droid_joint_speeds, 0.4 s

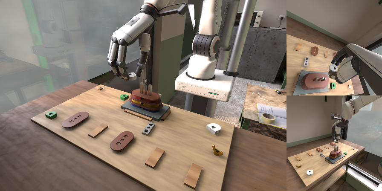R joints 13 -5 118 -22 35 11, 586 -131 170, 1 -1 -100, 91 -40 1, 31, tips 22 43 175, 29 95 177, 6 96 178, -18 91 172, -40 94 156. Torso joints 459. Base. Camera 1054 184 380, -77 -44 -47, -51 86 1

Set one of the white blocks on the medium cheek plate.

[0.06, -0.22, 0.17, 1.04, 0.13, -1.71, 0.88, 0.000, 0.000, 0.000, 0.000, 0.000, 0.000, 0.000, 0.000, 0.000, 0.000, 0.000, 0.000, 0.000, 0.000, 0.000, 0.000, 0.000, 0.000, 0.000]
